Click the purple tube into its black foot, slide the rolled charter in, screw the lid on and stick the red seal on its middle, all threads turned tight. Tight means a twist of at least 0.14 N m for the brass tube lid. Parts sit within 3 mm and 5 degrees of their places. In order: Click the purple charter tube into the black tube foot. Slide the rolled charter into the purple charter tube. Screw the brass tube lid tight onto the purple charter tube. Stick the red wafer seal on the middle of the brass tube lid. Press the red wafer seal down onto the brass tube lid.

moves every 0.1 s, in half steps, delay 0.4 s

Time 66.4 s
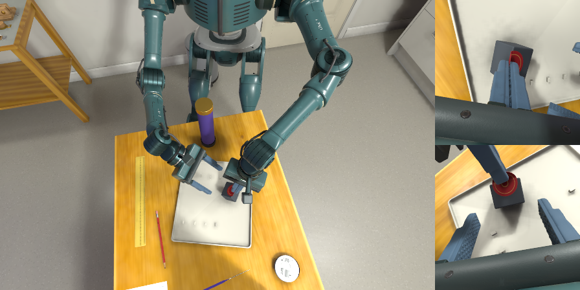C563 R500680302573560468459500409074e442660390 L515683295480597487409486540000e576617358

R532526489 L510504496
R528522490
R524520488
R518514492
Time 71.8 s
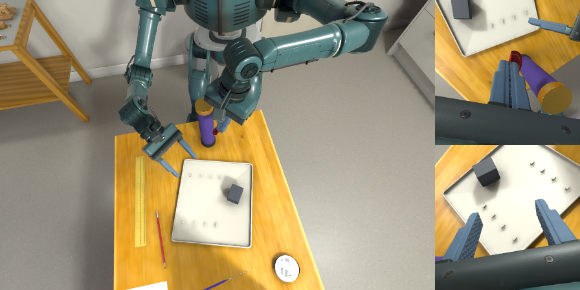C563 R473665311559564450435500424068e423666403 L501633328482598489422492563000e581588362

L490528520501506503500
L495522507501504503500
hold
hold
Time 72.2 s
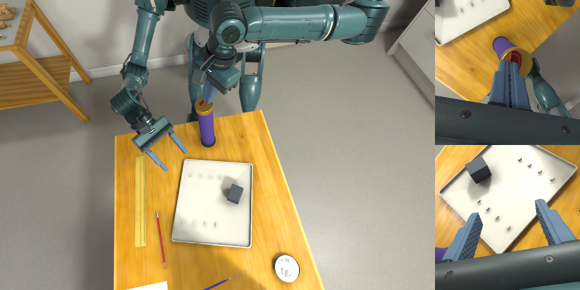C563 R469663313556564447432500427068e422667404 L493630344477597494432489572000e579587362

hold
L499504504501500498500
L498508506501500496500
L497512507
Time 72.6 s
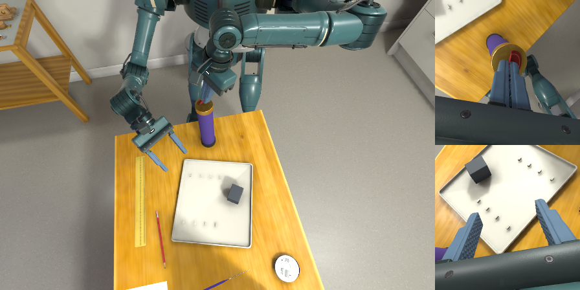C563 R469663313556564447432500427068e422667404 L492634346476597495434487574000e580589361

L498512506501500498500
L499512502
L501510498
L501508496
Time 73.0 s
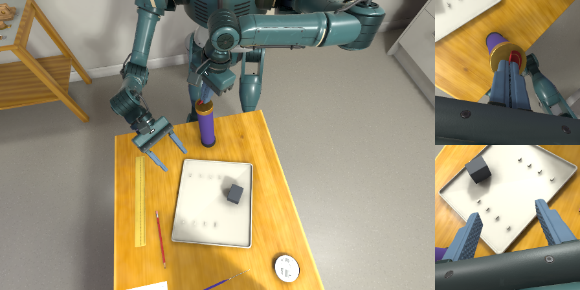C563 R469663313556564447432500427068e422667404 L492635347477597495434488574000e579589361

L503508497
L503510499
L501510498
L501508498
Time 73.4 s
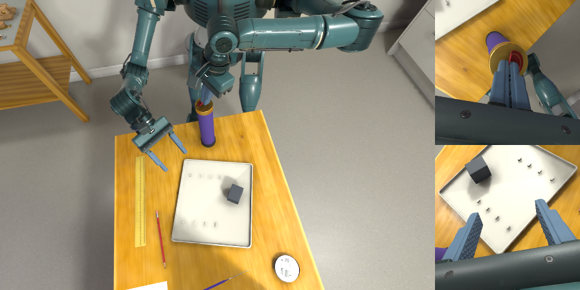C563 R469663313556564447432500427068e422667404 L492638347478597496434488574000e578590361

L500508500
L500508500
hold
hold
